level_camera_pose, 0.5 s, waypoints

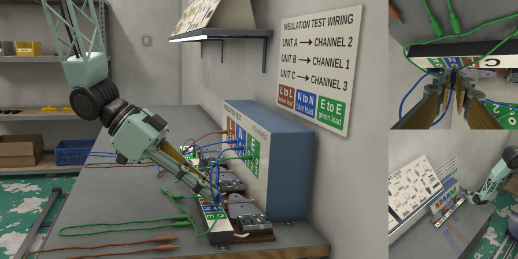R 35 325 732, 78 60 -16, 19 1 98, 10. Base. Camera 404, 0 24 97, 100 -1 0
R509581433578560484519501598010 B500500500

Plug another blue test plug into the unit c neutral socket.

R509588433578560485518501598006
